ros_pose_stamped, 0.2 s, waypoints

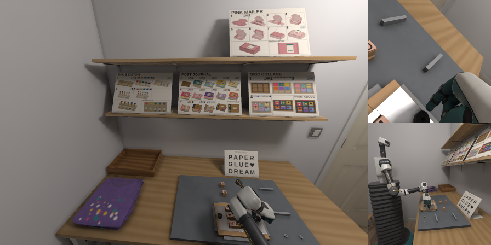R 373 -508 63, -1 -2 -100, -10 -99 2, 16, tips 15 26 124, 15 70 126, 7 45 65, -10 42 57, -22 41 52. Base. Camera 81 -29 757, 90 -24 -37, -26 -96 0
pose: {position: {x: 0.3731, y: -0.5075, z: 0.0628}, orientation: {x: 0.999, y: -0.050, z: -0.003, w: 0.008}}
gripper: {position: 0.0164}
thumb: {thumb_x: 0.0151, thumb_y: 0.0258, thumb_z: 0.1242}
index: {index_x: 0.0149, index_y: 0.0695, index_z: 0.1257}
middle: {middle_x: 0.0066, middle_y: 0.0448, middle_z: 0.0646}
ring: {ring_x: -0.0096, ring_y: 0.0423, ring_z: 0.0566}
little: {little_x: -0.0221, little_y: 0.0406, little_z: 0.0515}
base: {forward: 0.0000, left: 0.0000, turn_left: 0.000}

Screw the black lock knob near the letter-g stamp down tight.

pose: {position: {x: 0.3720, y: -0.5083, z: 0.0623}, orientation: {x: 0.982, y: 0.189, z: -0.001, w: 0.008}}
gripper: {position: 0.0181}
thumb: {thumb_x: 0.0152, thumb_y: 0.0247, thumb_z: 0.1243}
index: {index_x: 0.0148, index_y: 0.0703, index_z: 0.1258}
middle: {middle_x: 0.0066, middle_y: 0.0448, middle_z: 0.0706}
ring: {ring_x: -0.0096, ring_y: 0.0413, ring_z: 0.0606}
little: {little_x: -0.0211, little_y: 0.0386, little_z: 0.0555}
base: {forward: -0.0001, left: 0.0001, turn_left: 0.000}
